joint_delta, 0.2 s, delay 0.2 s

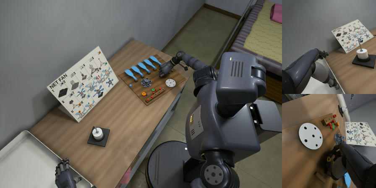R joints -41 36 51 85 95 -71 -112, 239 -602 8, 31 -22 -93, 62 79 2, 6, tips 16 32 105, 18 62 108, 6 44 66, -10 42 59, -21 41 53. L joints 48 41 -46 64 120 -46 -56, 668 213 151, 17 -54 -82, -67 55 -50, 96, tips 15 12 123, 21 -106 124, 4 -106 125, -12 -107 122, -28 -104 102. Torso joints 723. Base. Camera 358 361 1088, 2 -57 -82, -99 -11 5

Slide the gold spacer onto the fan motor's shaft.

R502500498496500500497503t500497501i500502500m500500500r500500500l500500500 L501500500500499500501500 B500500500
